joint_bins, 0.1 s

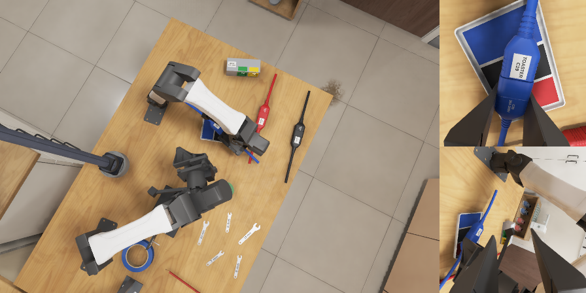R joints 45 29 65 56 33 17, 261 114 1092, -40 78 -48, -47 27 84, 48. L joints 9 23 100 63 91 -11, 350 263 898, -10 3 -99, 35 94 -1, 37. Camera 402 66 1916, -5 14 -99, 94 35 0

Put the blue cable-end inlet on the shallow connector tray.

128 128 128 128 128 128 164 128 129 129 126 128 128 93
